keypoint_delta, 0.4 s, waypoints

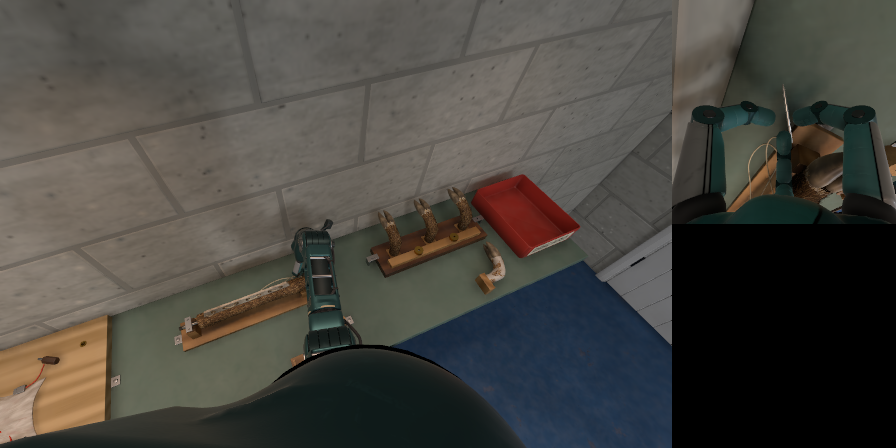R -77 835 453, -1 100 2, 38 2 -92, 23, tips 0 -20 136, 17 10 136, -17 10 136. Base. Head 17 54. Camera 860, 0 81 59, 100 0 0

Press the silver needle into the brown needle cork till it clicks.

R494515498505500497496500503t500501499i500500500m500500500 B500500500
